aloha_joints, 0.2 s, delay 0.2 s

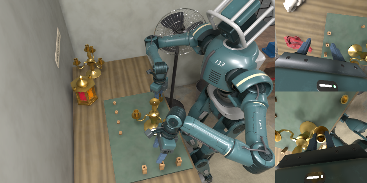R joints 76 26 -79 114 -100 98 136, 371 -50 177, 0 2 -100, -77 -64 -2, 26. L joints 85 64 -71 106 -104 93 32, 498 335 273, 31 7 -95, -11 -99 -11, 66. Torso joints 448. Base. Camera 653 745 1081, -14 -69 -72, -97 23 -3
[1.475, 1.112, -1.236, 1.849, -1.812, 1.630, 0.565, 0.60, 1.326, 0.459, -1.373, 1.989, -1.737, 1.716, 2.375, 0.24, 0.448, 0.000, 0.000, 0.000]

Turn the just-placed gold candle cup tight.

[1.475, 1.110, -1.237, 1.847, -1.813, 1.630, 0.565, 0.60, 1.326, 0.458, -1.374, 1.986, -1.742, 1.720, 2.394, 0.15, 0.448, 0.000, 0.000, 0.000]
